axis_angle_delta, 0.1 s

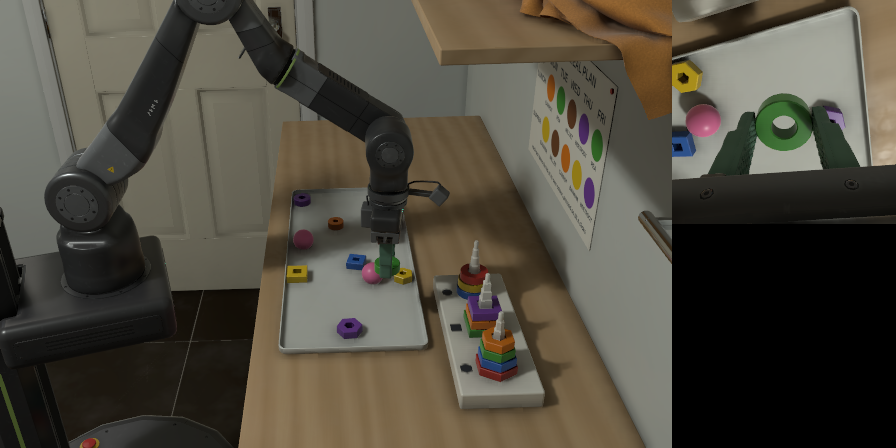R 543 -229 920, 0 0 -100, -45 -89 0, 45. Base. Camera 154 -1232 1619, 25 83 -50, 95 -30 -3

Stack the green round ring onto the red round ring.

position: 4.8 -0.5 2.2; rotation: -0.04 -0.27 0.96 1.6; gripper: 3.1
